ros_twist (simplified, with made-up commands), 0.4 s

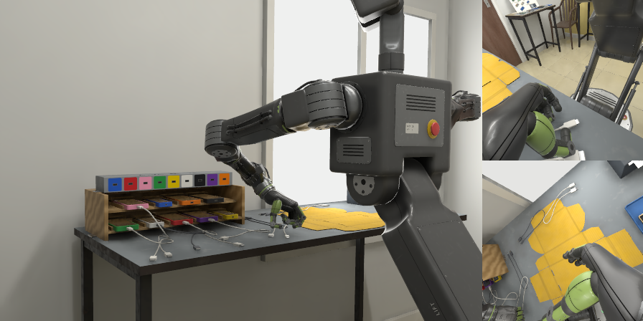R 470 -419 270, -4 91 -42, 55 -33 -77, 96, tips 15 -12 123, 21 106 124, 4 106 125, -13 107 122, -28 104 102. L 347 55 23, -39 25 -89, 56 83 -1, 18, tips 17 -23 107, 17 -69 108, 6 -43 74, -10 -41 66, -22 -39 59. Base. Camera -733 999 303, 81 -58 -5, -58 -82 1

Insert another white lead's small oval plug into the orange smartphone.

right_twist: {linear: {x: 0.000, y: 0.000, z: 0.000}, angular: {x: 0.00, y: 0.00, z: 0.00}}
right_gripper: {position: 0.096}
right_thumb: {thumb_x: 0.000, thumb_y: 0.000, thumb_z: 0.000}
right_index: {index_x: 0.000, index_y: 0.000, index_z: 0.000}
right_middle: {middle_x: 0.000, middle_y: 0.000, middle_z: 0.000}
right_ring: {ring_x: 0.000, ring_y: 0.000, ring_z: 0.000}
right_little: {little_x: 0.000, little_y: 0.000, little_z: 0.000}
left_twist: {linear: {x: 0.003, y: 0.000, z: -0.002}, angular: {x: 0.02, y: -0.01, z: 0.00}}
left_gripper: {position: 0.014}
left_thumb: {thumb_x: -0.002, thumb_y: -0.007, thumb_z: -0.002}
left_index: {index_x: -0.001, index_y: 0.007, index_z: -0.001}
left_middle: {middle_x: 0.000, middle_y: 0.000, middle_z: 0.000}
left_ring: {ring_x: 0.000, ring_y: 0.000, ring_z: 0.000}
left_little: {little_x: 0.000, little_y: 0.000, little_z: 0.000}
cmd_vel: {linear: {x: 0.000, y: 0.000}, angular: {z: 0.000}}
